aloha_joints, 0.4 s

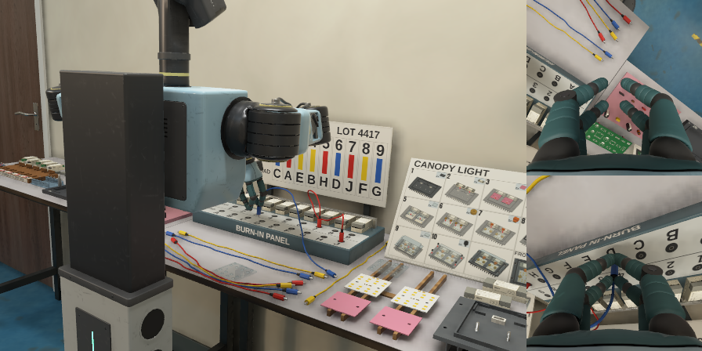R joints 88 -10 -101 67 79 -84 9, 476 98 105, 20 -12 -97, 34 94 -5, 0, tips 19 -5 130, 19 5 132, -19 7 131, -19 -9 132. L joints 87 84 -76 115 106 -105 -21, 364 350 234, -17 -12 -98, -57 82 0, 16, tips 19 16 131, 19 -16 131, -19 -16 131, -19 16 131. Torso joints 702. Base. Camera -658 -723 504, 80 56 -22, 58 -82 3
[1.519, 1.459, -1.322, 2.002, 1.842, -1.831, -0.371, 0.14, 0.019, 0.016, 0.131, 0.019, -0.016, 0.131, -0.019, -0.016, 0.131, -0.019, 0.016, 0.131, 1.537, -0.171, -1.764, 1.175, 1.385, -1.459, 0.151, 0.00, 0.019, -0.005, 0.130, 0.019, 0.005, 0.132, -0.019, 0.007, 0.131, -0.019, -0.009, 0.132, 0.702, 0.000, 0.000, 0.000]

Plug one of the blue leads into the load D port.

[1.519, 1.459, -1.322, 2.002, 1.842, -1.831, -0.371, 0.14, 0.019, 0.016, 0.132, 0.019, -0.016, 0.131, -0.019, -0.017, 0.131, -0.019, 0.017, 0.131, 1.508, -0.174, -1.781, 1.121, 1.368, -1.427, 0.111, 0.00, 0.019, 0.019, 0.115, 0.019, -0.032, 0.104, -0.019, -0.027, 0.105, -0.019, 0.029, 0.105, 0.702, 0.000, 0.000, 0.000]
